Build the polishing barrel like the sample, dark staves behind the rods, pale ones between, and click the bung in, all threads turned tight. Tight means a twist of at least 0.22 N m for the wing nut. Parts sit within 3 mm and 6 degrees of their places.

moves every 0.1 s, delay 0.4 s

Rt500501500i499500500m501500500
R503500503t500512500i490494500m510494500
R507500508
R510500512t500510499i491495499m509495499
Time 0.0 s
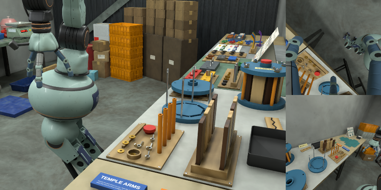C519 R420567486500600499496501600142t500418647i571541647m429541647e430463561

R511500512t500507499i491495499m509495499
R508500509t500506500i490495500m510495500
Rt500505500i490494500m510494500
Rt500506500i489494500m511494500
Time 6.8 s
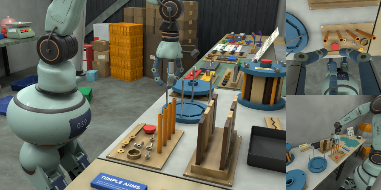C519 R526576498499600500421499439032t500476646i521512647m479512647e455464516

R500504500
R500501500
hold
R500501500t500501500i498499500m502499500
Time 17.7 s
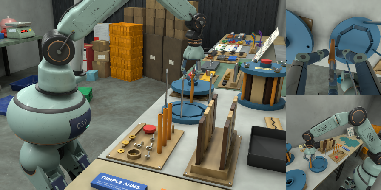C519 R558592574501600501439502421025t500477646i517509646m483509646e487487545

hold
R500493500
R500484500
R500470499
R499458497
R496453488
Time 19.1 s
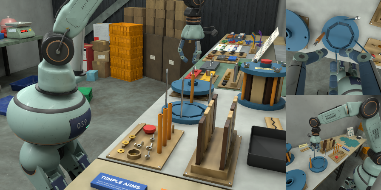C519 R551568555502600501439502421032t500476646i521512646m480512646e471472532

R478507441499500501500
R478507441
R478507443
R479507444
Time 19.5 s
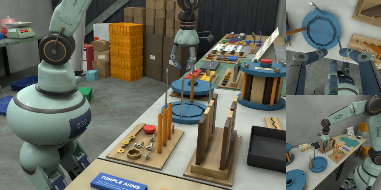C519 R542570532501600501439502421032t500476646i521512646m480512647e465468525

R480507448
R485513460499500501500
R490519474
R495521487
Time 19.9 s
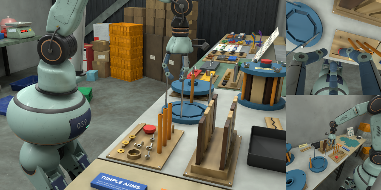C519 R533574507501600501439501421032t500476646i521512646m480512647e459466518

R499517496
R500509500
R500503501
hold
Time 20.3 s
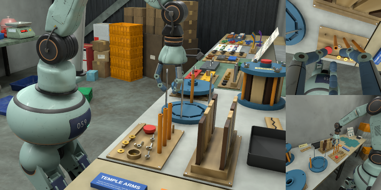C519 R526579489500600501439501421032t500476646i521512646m480512647e459467513

hold
R501505500m501499500
R501512500t500504499i496497499m505497498
R500520500t500501500i501500500m501500500
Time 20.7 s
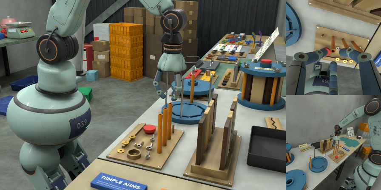C519 R526584488500600500439500421032t500476646i521512646m480512647e461468512

R500524500t500503499i496498499m504497498
R500520500t500503501i497499501m502498501
R500514500t500504501m503498501
R500508500t500504501i497498501m502499501
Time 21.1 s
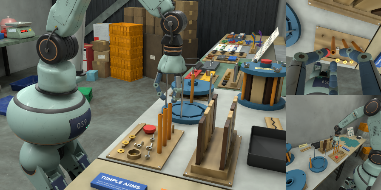C519 R526587488500600500439500421028t500478646i519511646m482511646e464469511

Rt500505500i496497500m504498500
Rt500506500i496497500m505498500
Rt500506500i495497500m504498500
Rt500506500i495497500m505497500
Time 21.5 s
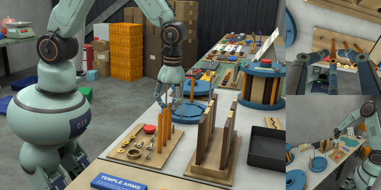C519 R526595488500600500439500421022t500481647i517510647m484509647e468472510

Rt500502499i499499499m501499499
R500499500t500505497i495497496m506496496
R500494500t500508495i490494494m511493493
R500487500t500511494i487493493m514492492
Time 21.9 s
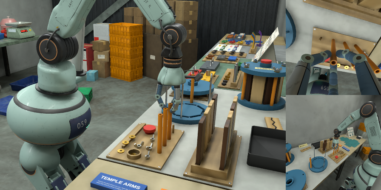C519 R526595488500600500439500421013t500487647i513508647m488508647e468472510

R500477501t500510495m513492493
R500469503
R501465512
R501466524i489494494
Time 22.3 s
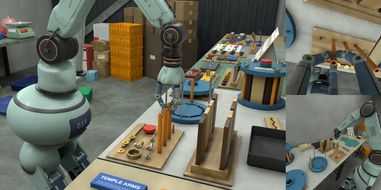C519 R526593488500600500439500421010t500488647i512507646m489507646e466471510

R501467538
R501467548
R501469551
R501468552
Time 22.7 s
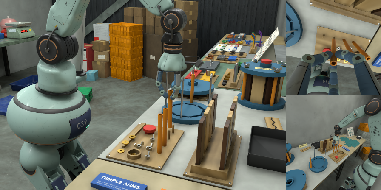C519 R526580492500600500439500421009t500489646i511507646m489507647e458466515

R502467553
R502468553
R502468553
R502468553
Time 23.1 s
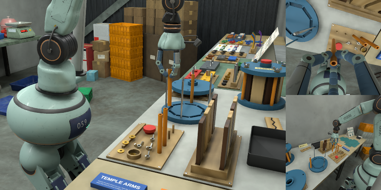C519 R526566512500600499439500421009t500489646i511507646m489507647e450462521

R502469552
R502470551
R502475543
R501483534
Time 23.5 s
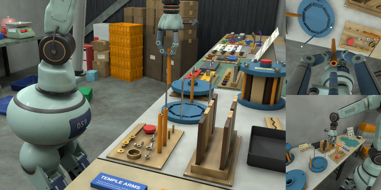C519 R527552535500600500439500421009t500489646i511507646m489507647e446460525

R501497522500500500500
R501510513
R500515506
R500514502
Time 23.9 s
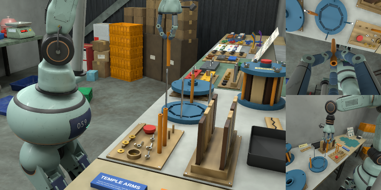C519 R528540555500600500439500421009t500489646i511507646m489507647e447461528

R499508500501500500500
R500503499
hold
hold
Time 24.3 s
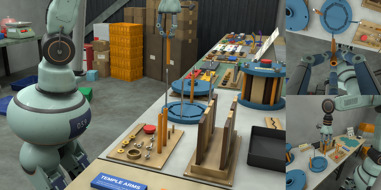C519 R528544560500600499439500421009t500489646i511507646m489507647e449461530

R499501501m513491492
R498502502
R498504501
R499505500
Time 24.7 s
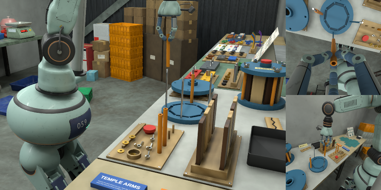C519 R528545560500600500439500421009t500489646i511507646m489507647e449461530

R500507500
R500508500
R500508500
R500508500
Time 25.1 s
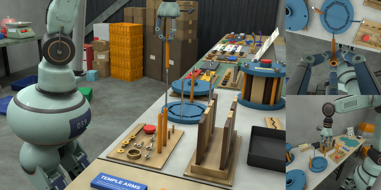C519 R527547561500600500439500421009t500489646i511507646m489507647e449461530

hold
hold
hold
R501506500
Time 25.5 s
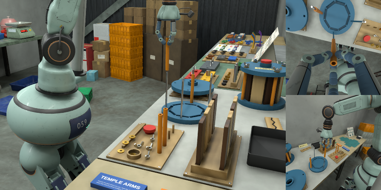C519 R527550561500600500439500421009t500489646i511507646m489507647e450462530

R502514500500500501500
R502526499
R502536499501500501500
R501546500
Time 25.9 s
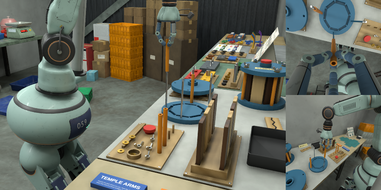C519 R527551561500600500439500421009t500489646i511507646m489507647e451462530

R500550500
R500551500
R500547500
R499539500
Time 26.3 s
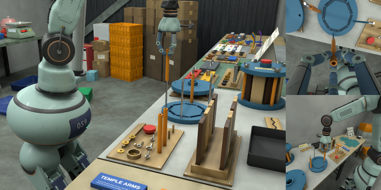C519 R528566561498600501439500421009t500489646i511507646m489507647e457464532

R499530500
R500519500
R500513500
hold
